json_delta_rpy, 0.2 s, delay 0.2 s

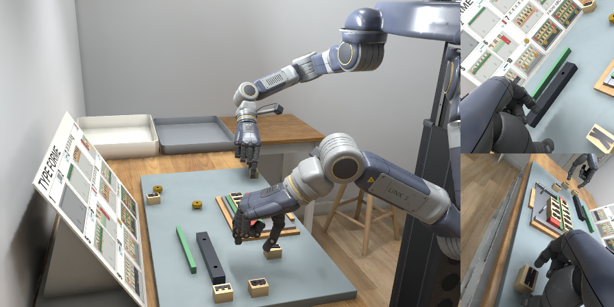R 382 -233 46, 3 13 -99, 21 97 14, 24, tips 15 19 125, 15 74 126, 6 43 74, -10 40 66, -21 39 60. L 525 210 86, 12 -6 -99, -90 42 -14, 24, tips 15 -20 124, 15 -74 126, 7 -44 74, -10 -40 66, -22 -39 59. Base. Camera 756 858 518, -25 -90 -35, -97 26 3

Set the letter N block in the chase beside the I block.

{"right": {"grip": 0.17, "thumb": {"thumb_x": -0.2, "thumb_y": 5.5, "thumb_z": 0.0}, "index": {"index_x": 0.2, "index_y": -5.5, "index_z": 0.1}}}
